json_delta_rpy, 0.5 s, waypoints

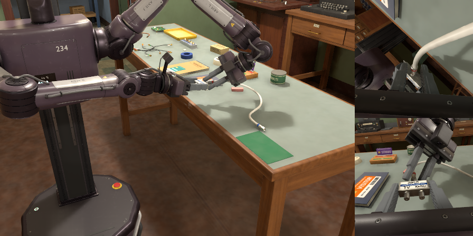R 276 450 880, -8 97 -23, 100 8 0, 54. L 274 490 875, -43 -71 -56, 75 6 -66, 23. Camera 1216 -47 1312, -81 35 -47, 41 91 -2

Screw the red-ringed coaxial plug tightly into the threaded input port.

{"right": {"position": {"x": -1.4, "y": 0.3, "z": 1.0}, "rotation": {"roll": 0.2, "pitch": -0.1, "yaw": 0.2}, "grip": 0.40}, "left": {"position": {"x": -2.6, "y": -0.1, "z": -0.4}, "rotation": {"roll": -0.8, "pitch": 8.5, "yaw": -0.1}, "grip": 0.07}}
